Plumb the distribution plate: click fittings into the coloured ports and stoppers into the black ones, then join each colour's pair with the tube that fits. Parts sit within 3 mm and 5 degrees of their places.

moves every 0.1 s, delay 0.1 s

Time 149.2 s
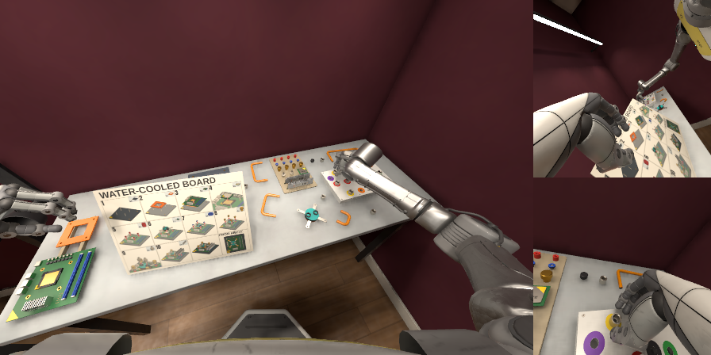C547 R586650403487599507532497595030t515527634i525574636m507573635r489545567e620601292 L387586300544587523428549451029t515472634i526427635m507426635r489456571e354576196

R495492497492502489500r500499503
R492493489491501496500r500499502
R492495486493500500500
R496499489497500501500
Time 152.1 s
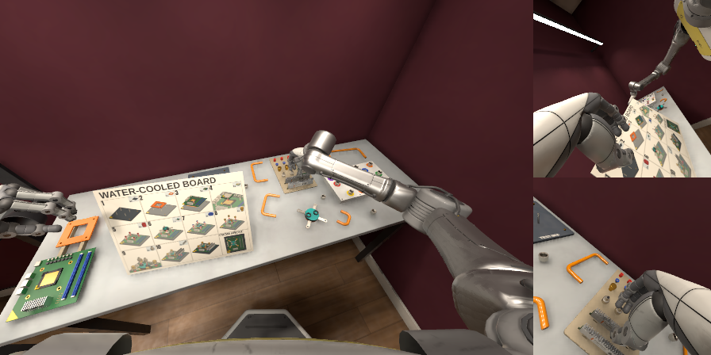C547 R531641392501600496461504592032t515526634i526575636m507575636r489543571e605596309 L387586300544587523428549451029t515472634i526427635m507426635r489456571e355576196

R458499493501483501500
R458499493501482501500e479494514
R458499493501482501500e478493515
R458499493501483501500
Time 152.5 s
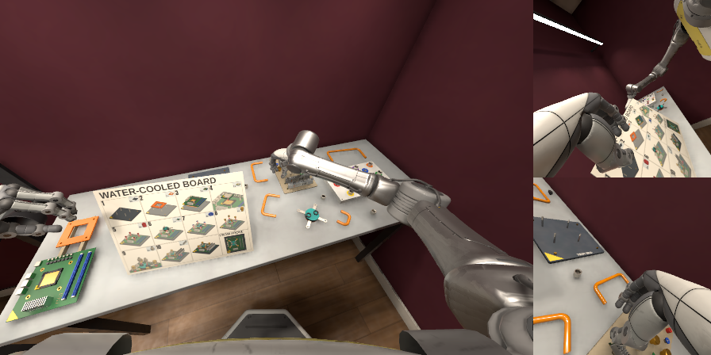C547 R512641390502600498438503578032t515526634i526575636m507575636r489543571e597595314 L387586300544587523428549451029t515472634i526427635m507426635r489456571e355576196

R458499493501483502500
R458498494501482501500
R458499494500482501500
R458499493500483501500
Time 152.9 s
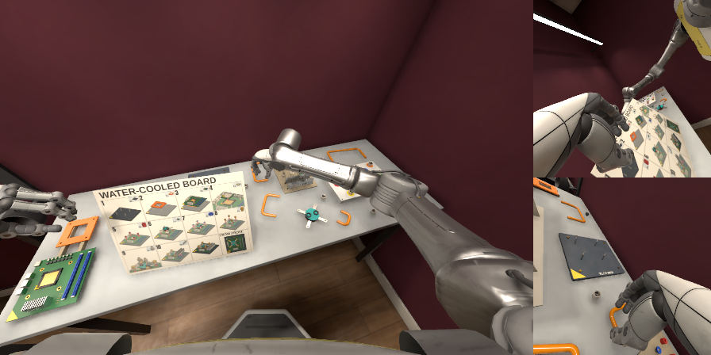C547 R493641388501600499419502559032t515526634i526575636m507575636r489543571e586592321 L387586300544587523428549451029t515472634i526427635m507426635r489456571e355576196

R462504494501484501500
R468511495501485501500
R479517495501488501500
R490517497501493501500
